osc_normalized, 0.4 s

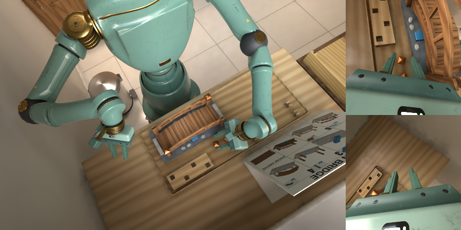R 498 -320 206, 45 -33 -83, -60 -80 -1, 30. L 594 24 57, -20 -60 -77, -95 32 -1, 40. Base. Camera 715 -136 923, -34 6 -94, 45 89 -11

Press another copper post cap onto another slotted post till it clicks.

[0.000, 0.000, 0.000, 0.000, 0.000, 0.000, 0.46, -0.004, -0.002, -0.070, 0.014, 0.003, 0.006, 0.49, 0.000, 0.000, 0.000]
